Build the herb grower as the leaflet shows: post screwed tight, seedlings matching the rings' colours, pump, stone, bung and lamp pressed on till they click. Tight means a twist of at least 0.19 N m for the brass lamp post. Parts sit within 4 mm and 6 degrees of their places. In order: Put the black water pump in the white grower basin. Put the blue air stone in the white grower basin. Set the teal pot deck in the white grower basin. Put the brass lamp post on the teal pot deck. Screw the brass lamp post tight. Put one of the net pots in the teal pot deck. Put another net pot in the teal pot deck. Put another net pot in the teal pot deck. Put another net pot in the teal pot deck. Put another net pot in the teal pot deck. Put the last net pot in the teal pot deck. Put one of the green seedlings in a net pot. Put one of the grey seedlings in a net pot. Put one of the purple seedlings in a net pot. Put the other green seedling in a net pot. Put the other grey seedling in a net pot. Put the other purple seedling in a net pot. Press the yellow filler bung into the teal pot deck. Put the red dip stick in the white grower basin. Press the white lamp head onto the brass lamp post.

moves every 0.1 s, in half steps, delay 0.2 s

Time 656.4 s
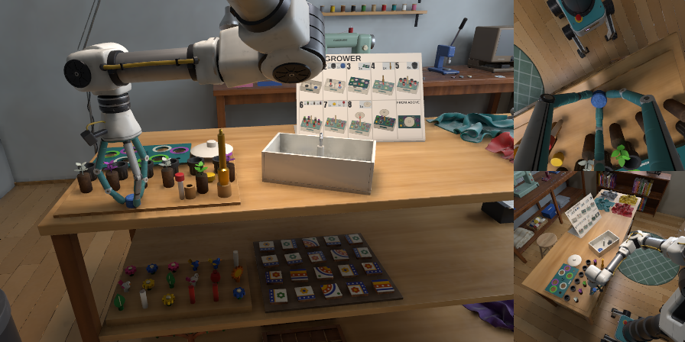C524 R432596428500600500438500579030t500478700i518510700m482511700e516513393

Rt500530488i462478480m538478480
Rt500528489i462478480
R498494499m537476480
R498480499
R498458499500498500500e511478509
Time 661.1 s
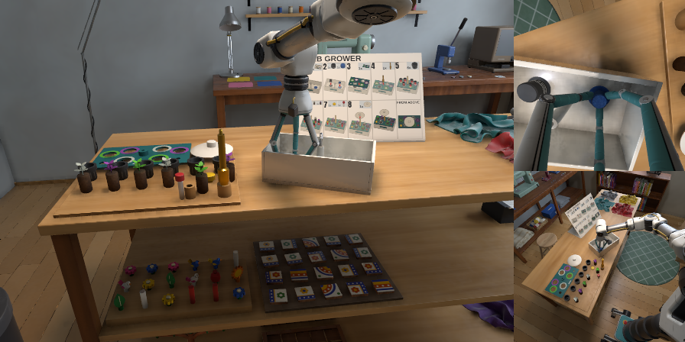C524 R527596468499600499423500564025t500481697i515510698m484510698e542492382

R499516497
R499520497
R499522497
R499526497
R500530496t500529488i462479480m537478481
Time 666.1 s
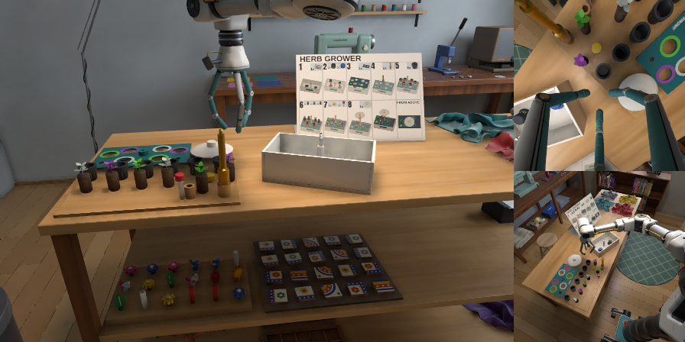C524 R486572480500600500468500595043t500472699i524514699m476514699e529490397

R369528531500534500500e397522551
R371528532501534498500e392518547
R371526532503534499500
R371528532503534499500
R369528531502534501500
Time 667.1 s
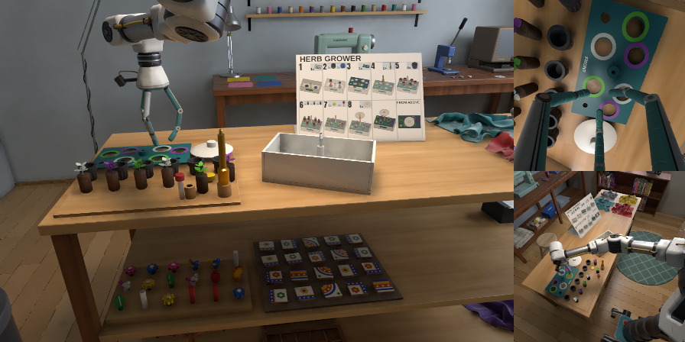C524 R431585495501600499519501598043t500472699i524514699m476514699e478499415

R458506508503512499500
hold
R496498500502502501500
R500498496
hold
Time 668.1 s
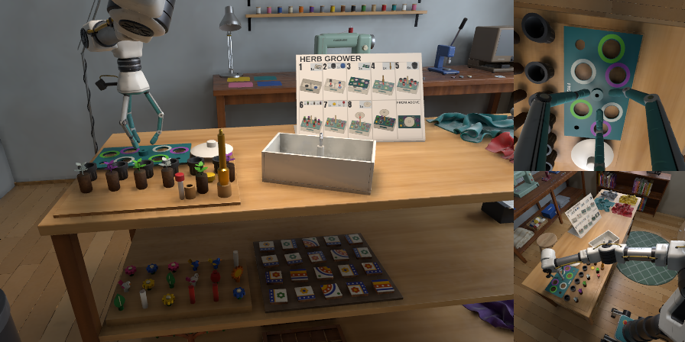C524 R419588498500600500531500595043t500472699i524514699m476514699e456496415

R502530489
R500522493
hold
hold
hold
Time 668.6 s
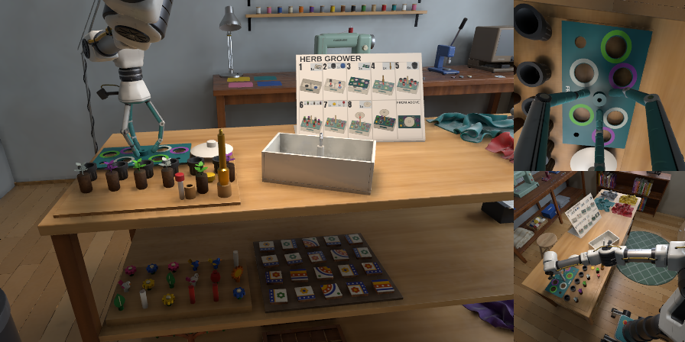C524 R419594497500600500530500595043t500472699i524514699m476514699e454498414

hold
hold
hold
R500496493
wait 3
R500498496t500502500i499499500m501499500
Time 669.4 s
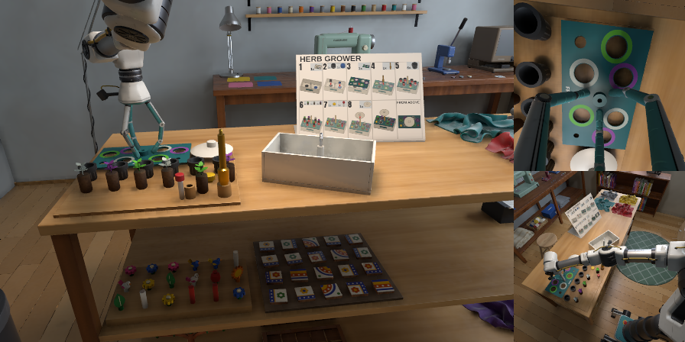C524 R419594497500600500530500595043t500472699i524514699m476514699e454499414

Rt500507500i494496500m506496500
R500498496t500511500i491494500m509494500
Rt500501500i499499500m501499500
Rt500505499i493496498m507496498
Rt500509497i488493496m512493496
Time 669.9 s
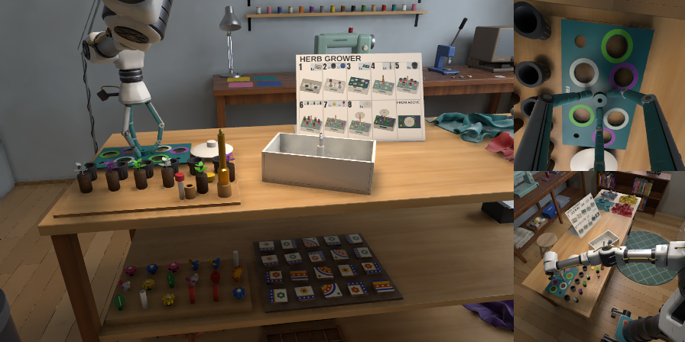C524 R419594497500600500531500595030t500479699i519510699m481511699e454499414

Rt500512497i486492496m514492496
Rt500508498i490494497m510495497
hold
Ri490494497m510494497
Ri489494497
hold
Rt500508498i489494496
R501494494502498501500m511493496
R501478494502494501500i488493496
R501458494500488500500e534488508
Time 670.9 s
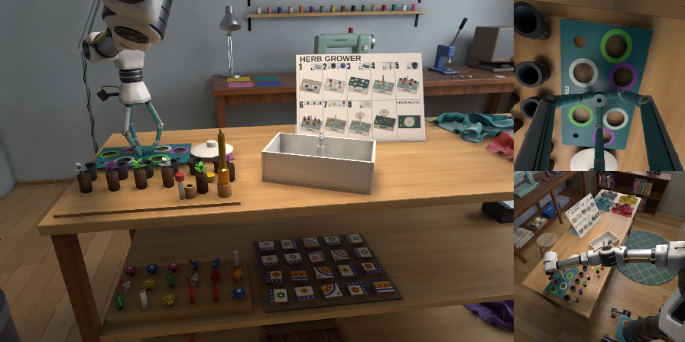C524 R419594497500600500531500595022t500482698i515509699m485509698e454499414

R502436497500476500500e538476515
R507424500500464500500
R525432501500456500500
R543442506500454500500
R561458510500454500500
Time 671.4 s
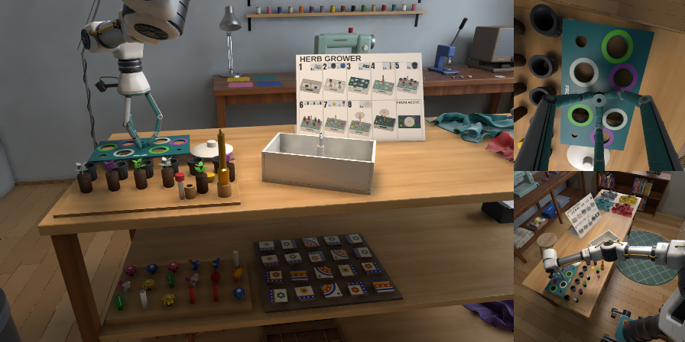C524 R420586497500600500519500598022t500482699i515509699m485508698e463497416

R572470511500454500500
R580478509498454499500
R582480506498452499500
R581480503500452500500
R579478499500452500500e562484496
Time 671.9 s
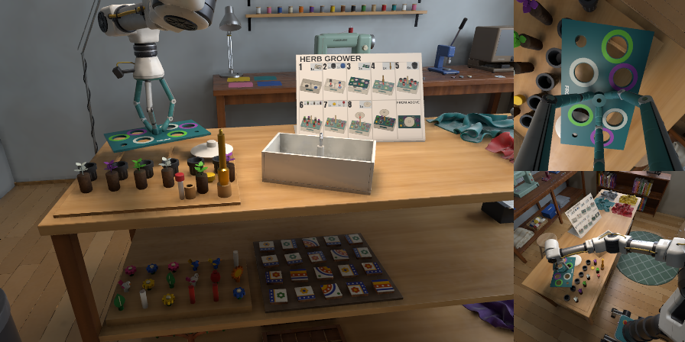C524 R432578499500600500485500599022t500482699i515509699m485508698e475494417

R582478494500454500500e566484494
R579478490500454500500t500509497i489492496m512495496e567484492
R580480486500454500500e567490488
R580480481500454500500e569490484
R580478477498454499500e570488478
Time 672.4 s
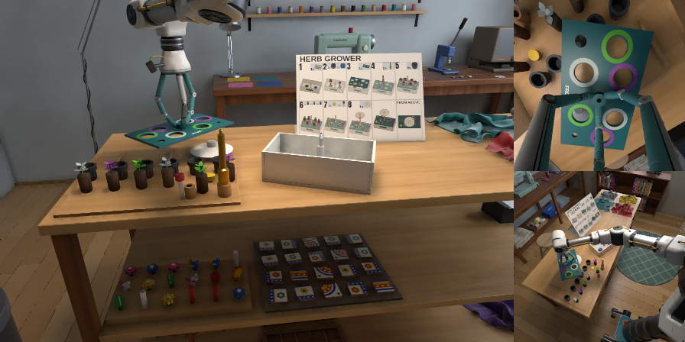C524 R450575500500600500452500588022t500482699i515509699m485508698e490491416

R579478472498454499500e570488478
R578478469498452499500m511493496e570488475
R578478469500452500500e572488472
R579478467500452500500e570486471
R579478467500454500500e566486469
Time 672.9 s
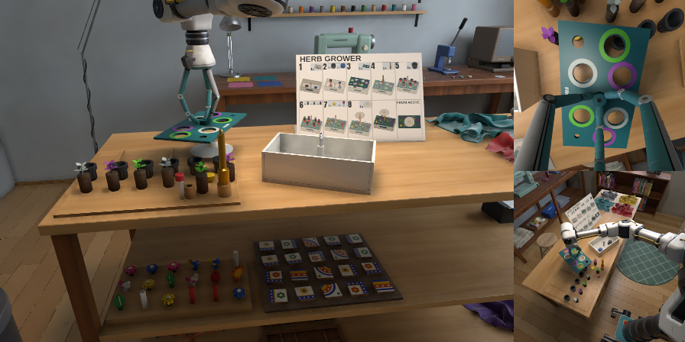C524 R467571495500600500425500566022t500483698i516508699m486509698e506489411

R579478467498454499500e560486468
R579478467498454499500e558484467
R578478469498454499500e557480466
R578478469500454500500
R578478469500454500500t500508498i487493495m511492496
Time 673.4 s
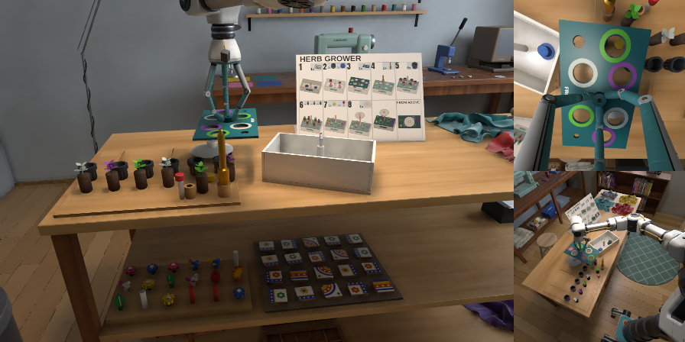C524 R485568489500600500407500536022t500483698i516508699m485509698e521486404

R579480467500452500500
R579478467500452500500
R579478467500452500500
R578478469500454500500
R578478469498454499500
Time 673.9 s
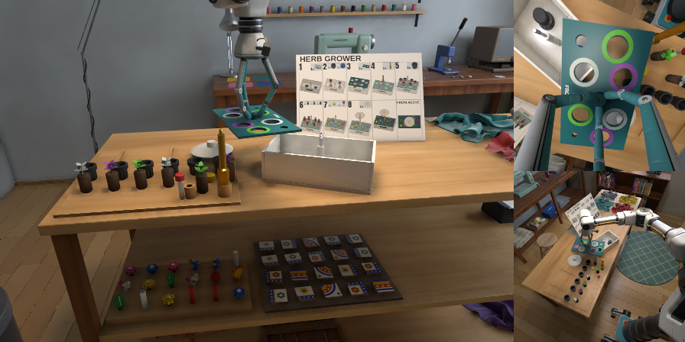C524 R502564483500600500400500502022t500482699i515509699m485508698e533482396

R578478469498454499500
R578478469500452500500t500509497i489492496m512494496
R579478467500452500500
R579478467500454500500
R576478468500454500500
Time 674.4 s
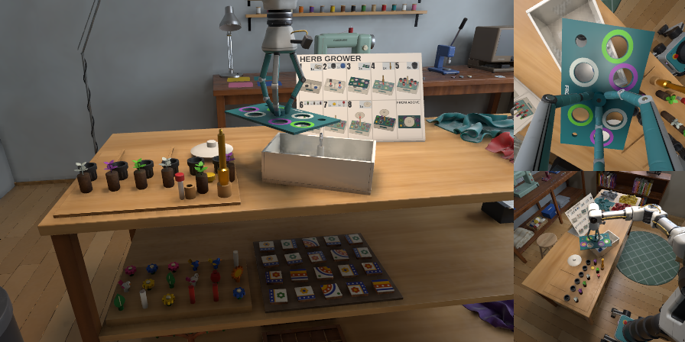C524 R519560477500600499405500468022t500482699i515509699m485508699e542478388

R575482470500454500500
R567490472500452500500
R561502475501454498500e517488478
R550522478501466498500
R540540482501480498500
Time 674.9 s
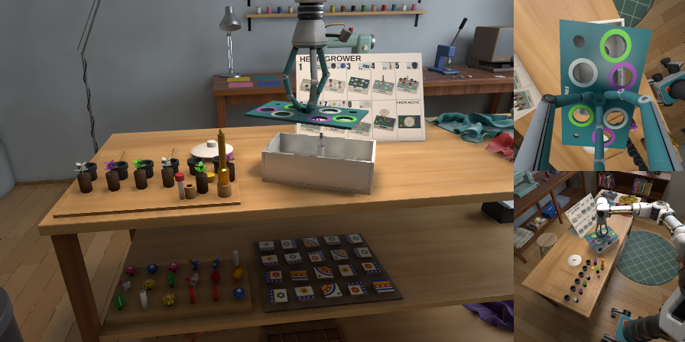C524 R536557470499600499422499438022t500482699i515508699m485508698e549475379

R526548487
R512544491500496500500
R503528495
hold
hold
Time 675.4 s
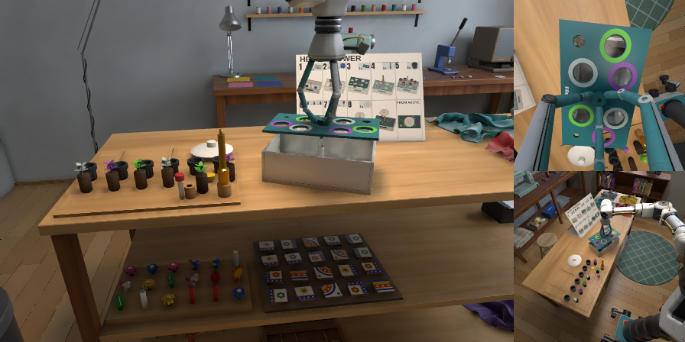C524 R544566468500600499433499426022t500482699i515508699m485508698e551476377

hold
hold
R497494498
R496494500
R495494501
hold
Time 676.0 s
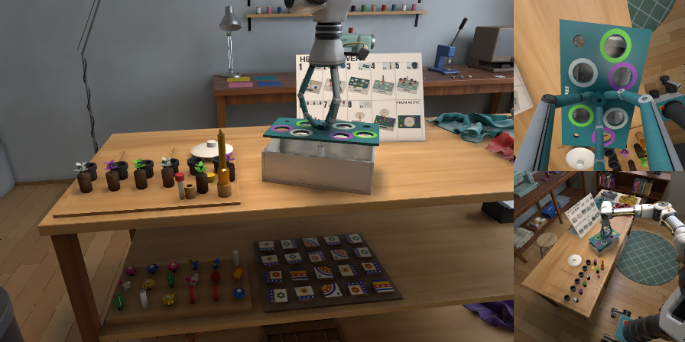C524 R544568467500600499433499426022t500482699i515508699m485508698e551476377

Ri487493495m510492496
R498494496
hold
hold
Ri489492496m512494496
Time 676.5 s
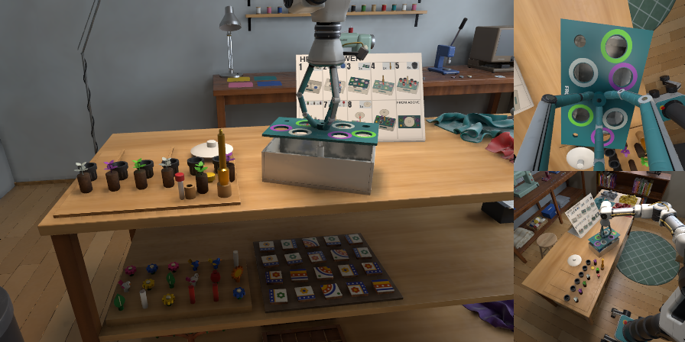C524 R544567468500600499433499426022t500482699i515509699m485508698e550476377

R497496498500502500500
R495500497
R494504499
R497508498
R497508498
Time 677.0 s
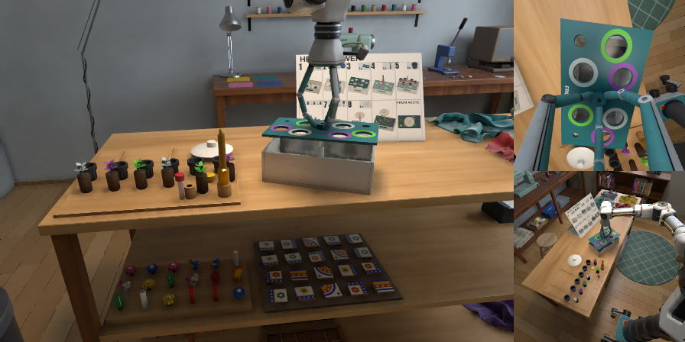C524 R544568468500600499432499426022t500482699i515508699m485508699e550476377

R498508496
R498508496
R499510497
R497510498
R497508498500500500500
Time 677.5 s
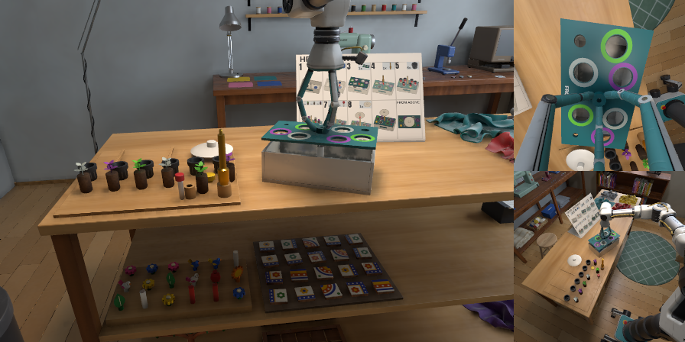C524 R544570468500600499432499426022t500482698i515508699m485508699e550477378

R497508498
R498508496
R498510496
R499510497
R499508497
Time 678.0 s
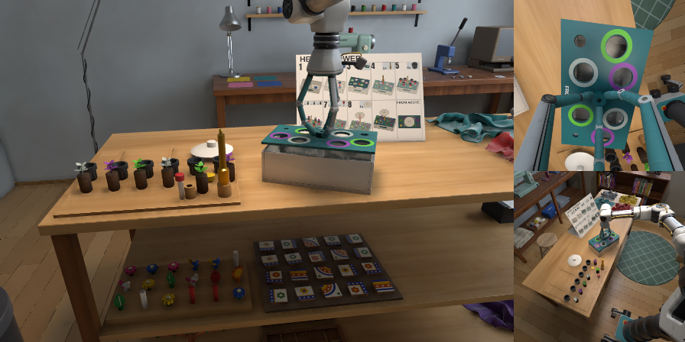C524 R543573468500600499432499426022t500482698i515508699m485508699e549479378

R499508497
R498508496
R498508496
R497508498
R497506498
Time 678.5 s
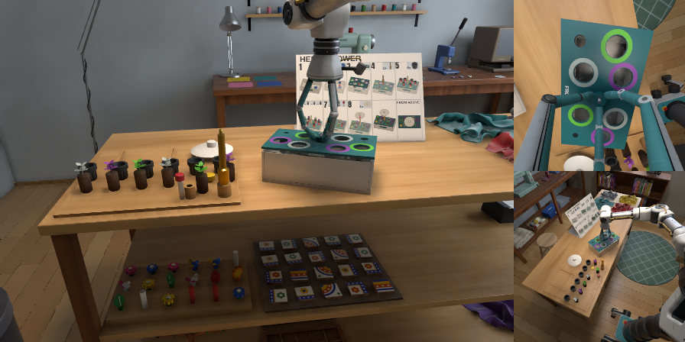C524 R544576468500600499432499426022t500482698i515508699m485508699e549480378

hold
hold
R499496497
hold
hold
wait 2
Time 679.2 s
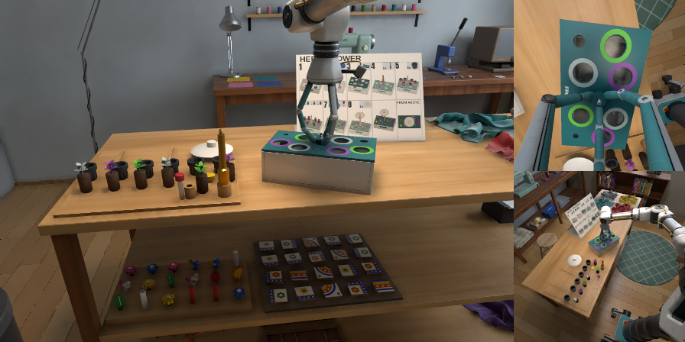C524 R544577468500600499432499426022t500482698i515508699m485508698e548480379

hold
Rt500508498i488491495m511492496
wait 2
Rt500504499i494496498m506496498
Rt500501500i500501500m500501500
Rt500499500i501501500m499501500
Rt500498500i501501500m499501500
Rt500498500i502500500m499500500
Rt500497500i502501500m498501500
Rt500494500i506503500m494503500
hold
Rt500496500i504503500
Rt500498501m498501501
R497488498500502500500
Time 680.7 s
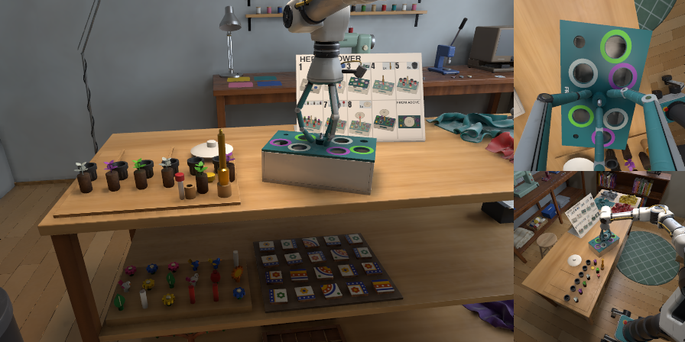C524 R544577468500600499432499426038t500475699i522512699m478512699e548480379

R497470498500506500500
R485448494500512500500
R466430483500522500500
R437422469500532500500
R411424454500540500500
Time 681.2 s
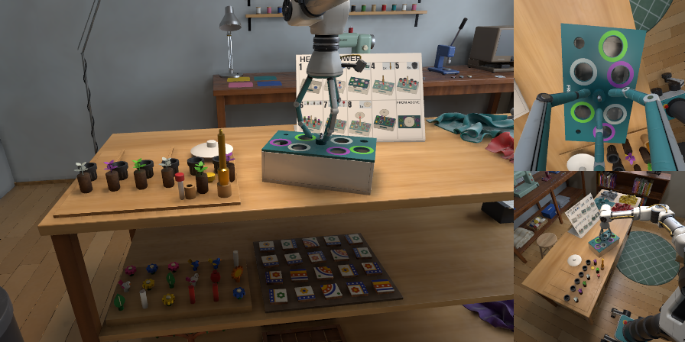C524 R543573468499600499429499429042t500473700i523514699m476513700e549479378

R390432446500544500500
R380442440500544500500
R376454438500544500500
R375462437499544502500
R372472438499546502500e498498503
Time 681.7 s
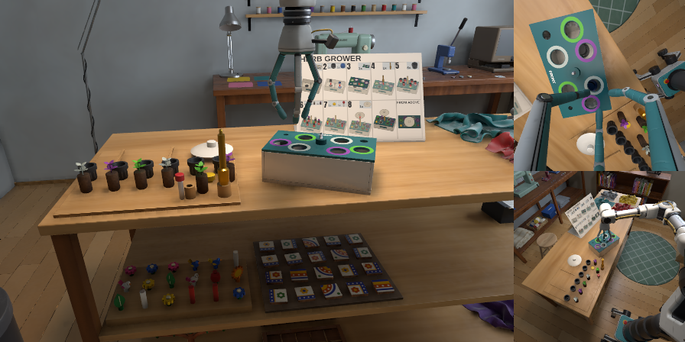C524 R523558458500600500412500453042t500473700i523514699m476513700e553474372

R369482436499546502500e493500512
R370490437497544501500
R378494439499540502500
R396496447499534502500
R420498459500526500500
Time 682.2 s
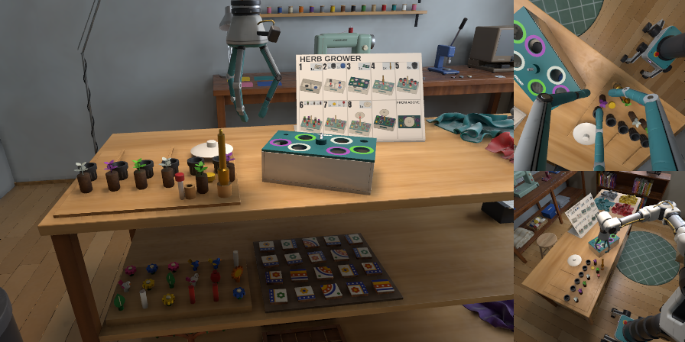C524 R496554445500600500401500484042t500473700i523514699m476513700e553474373

R449498473500518500500
R473498487
hold
hold
hold
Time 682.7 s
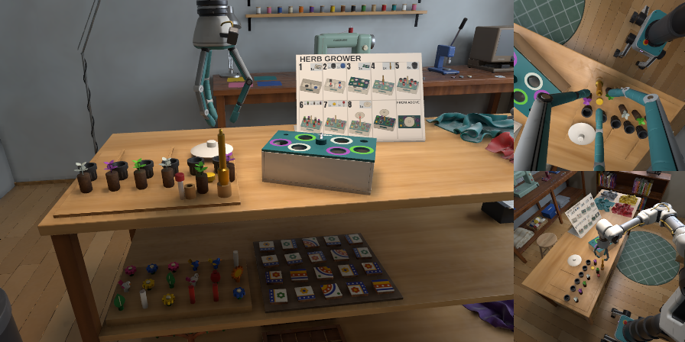C524 R483554439500600500400500499042t500473700i523514699m476513700e550477377

hold
hold
R499500497
hold
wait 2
R498518496
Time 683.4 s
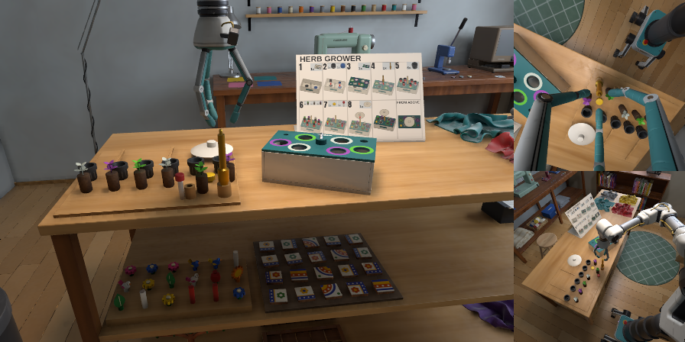C524 R483554439500600500400500499042t500473700i523514699m476513700e550477377

R498540496
R498574496
R498594499
R497606498
R497604498500500500500
R498588496e490530501
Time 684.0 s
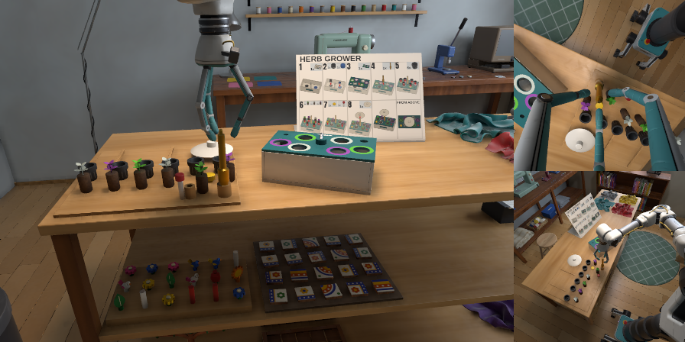C524 R483565439500600500400500499042t500473700i523514699m476513700e549481376

R499574497e492522502
R499556497
R499544497
R498528496
hold
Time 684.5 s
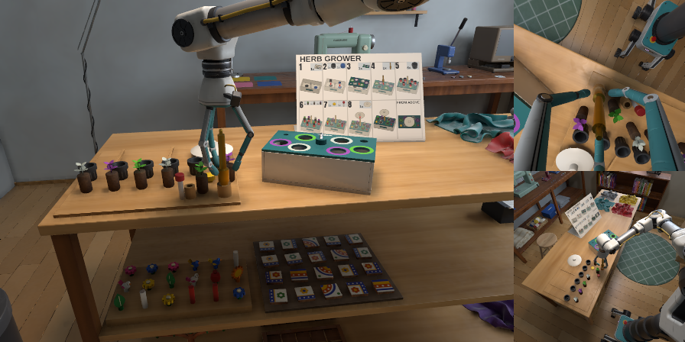C524 R483584439500600499400500499042t500473700i523514699m476513700e547488377

hold
hold
R498498499t500504500i499499501m503498500
R498500499t500509500i494496501m508496500
R498502499t500506500i491495501m505497500
Rt500506500i495497500m505497500
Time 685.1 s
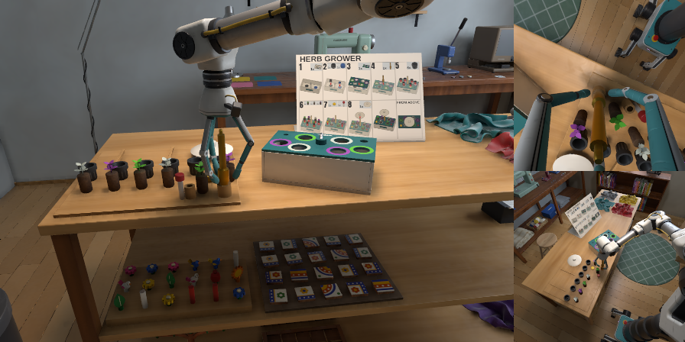C524 R483588438500600500400500499041t500474700i523514699m477513700e546489377

Rt500502499i498499499m503499499
Rt500508498i492495497m510495497
Rt500514495i483490493m517490493
Rt500520493i476486490m524485490
Ri476486490
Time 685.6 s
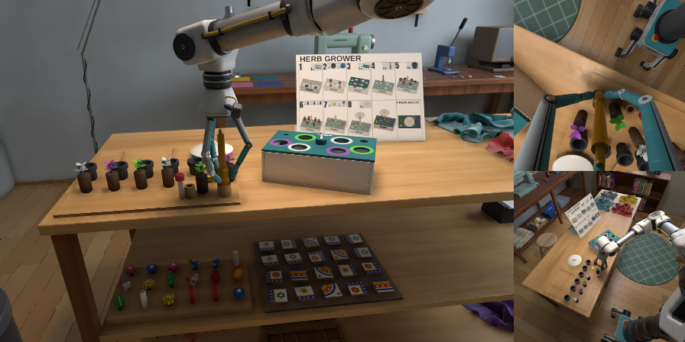C524 R483588439500600500400500499023t500482699i516509699m485509699e546489377

hold
Ri477487490
R498492499t500517494m522486490
R498478499
R498456499500498500500
R502430501500492500500
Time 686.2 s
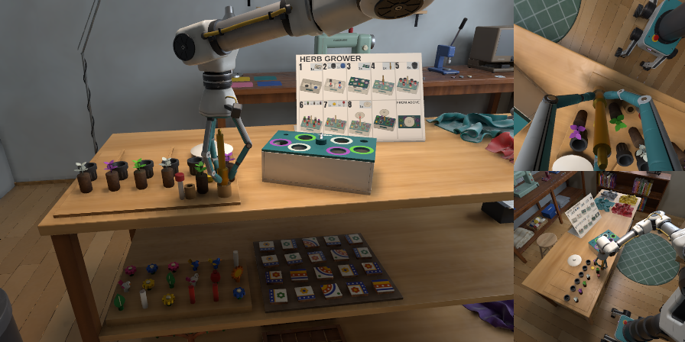C524 R483588439500600500400500499020t500484698i514508699m486508699e546489377

R511410504500482500500
R539414516500472500500
R566426529500464500500
R592442541498458499500
R606450549498454499500
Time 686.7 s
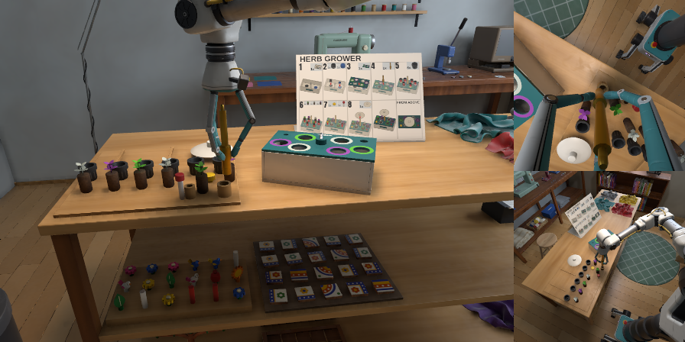C524 R486573440499600500401499488020t500484698i514508699m486509699e549484376

R612454553500454500500
R612458553501454498500
R615462553501454498500
R615468553501454498500e504476500
R617472553501454498500e501484503
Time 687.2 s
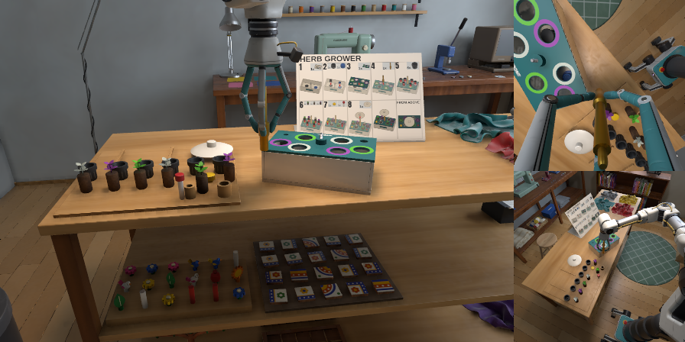C524 R509564451500600499410499457020t500484698i514508699m486508699e553477372

R617476553501454498500e496488511
R610482550501456498500
R600488546501460498500
R578490538501468498500
R555494525501476498500
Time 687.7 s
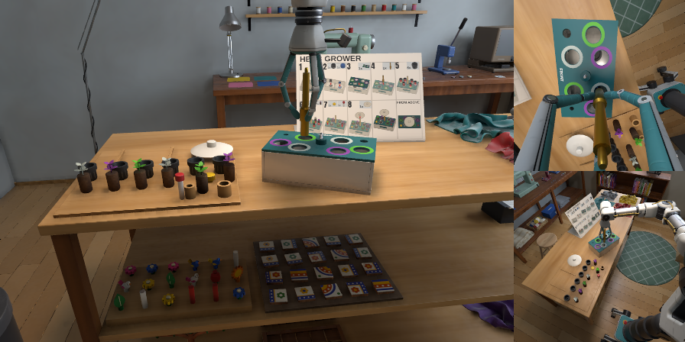C524 R534559463500600499429499430020t500484698i514508699m486508699e553473373

R528494512
hold
hold
hold
hold
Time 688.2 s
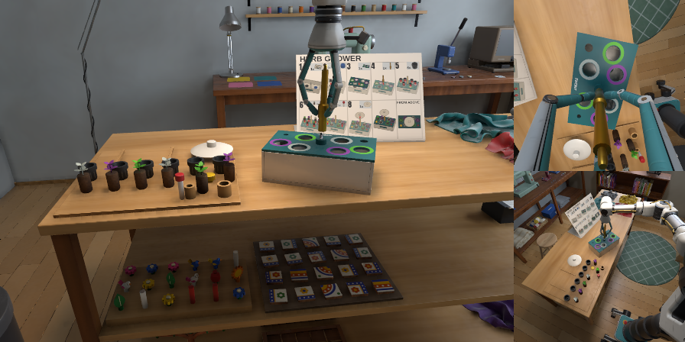C524 R544559468500600499439499421020t500484698i514508699m486508699e551474376

R499496497
R499500497
R499504497
R497508498
R497508498
R498508496m521485491
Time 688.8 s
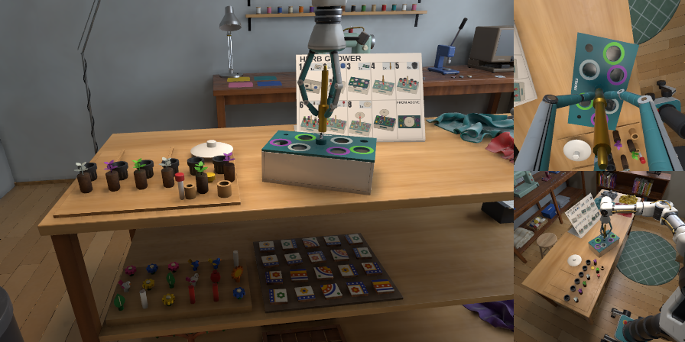C524 R544560468500600499439500421020t500484698i514508699m486508699e551474376

R499508497
R498510496
R498496496i476487489m523485489
hold
hold
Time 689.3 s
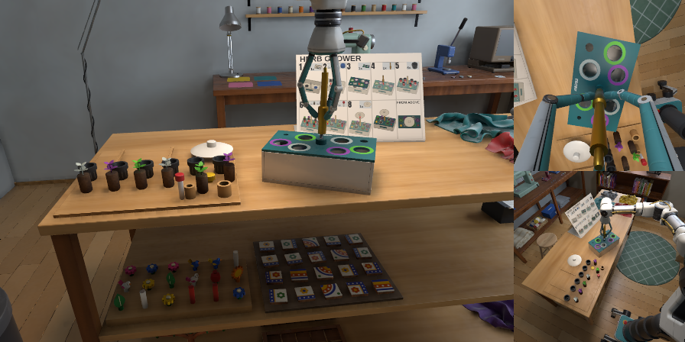C524 R544561468500600500439500421020t500484698i514508698m486508699e551475377

R499496497
hold
hold
R499496497
R498500496502500501500t500519494i476486489m524485489
R498506496
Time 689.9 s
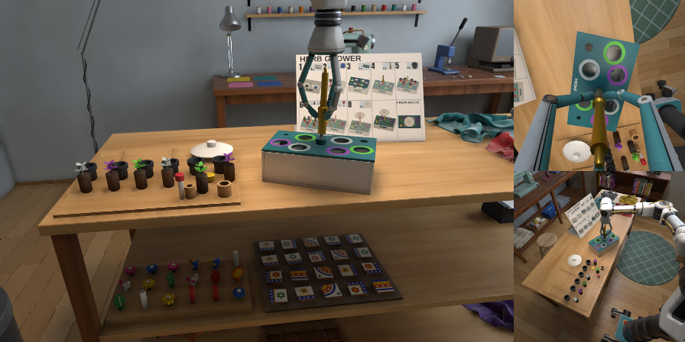C524 R544561468500600499439500421020t500484698i514508698m486508699e551475376

R498508496
R499508497
hold
hold
Rt500517494i478486490m523485490
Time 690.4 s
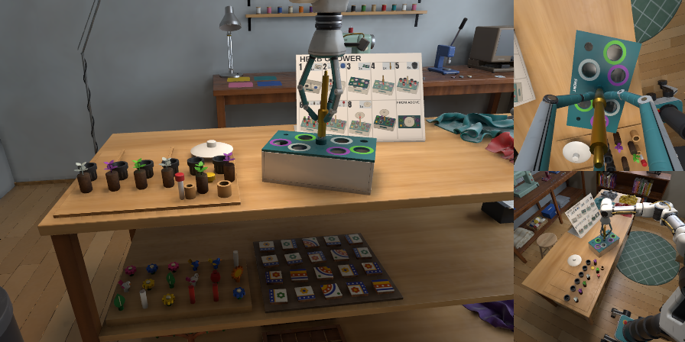C524 R544563468500600500439500421020t500484699i514508699m486508699e551475376

hold
hold
R499494497500542500500
R499496497501586498500
R499496497501620498500
R499496497501630498500
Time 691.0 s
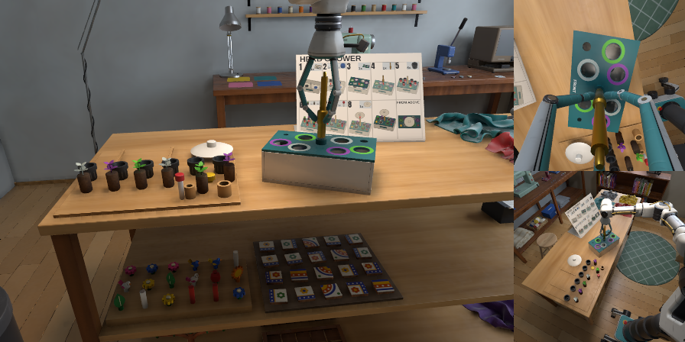C524 R544563468500600500431500428020t500484699i514508699m486508699e551475376

R499496497500632500500e496502507
R499494497500634500500
R499494497500634500500
R499496497500634500500
R499496497500632500500
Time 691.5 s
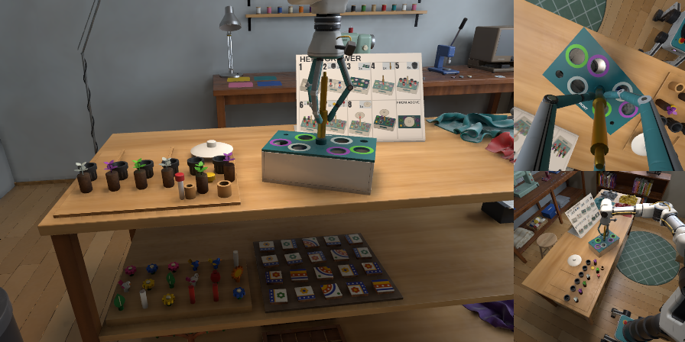C524 R544563468500600500401500514020t500484699i514508699m486509699e551476376

R499496497501632498500
R499496497501632498500e497500505
R499496497501632498500
R499494497502632501500t500516495i477488491m520485491
R499496497502632501500
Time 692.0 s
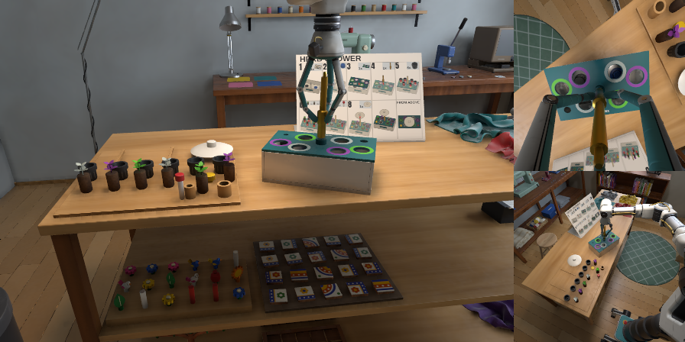C524 R544563468501600500455501589020t500484699i515508699m487509699e551477376

R499496497500632500500
R499496497500632500500i477490491m519485491
R498496499500632500500t500515495m518486491
R499496497500632500500i478491491m518486492e497502501
R499496497501632498500i479491492m518487492
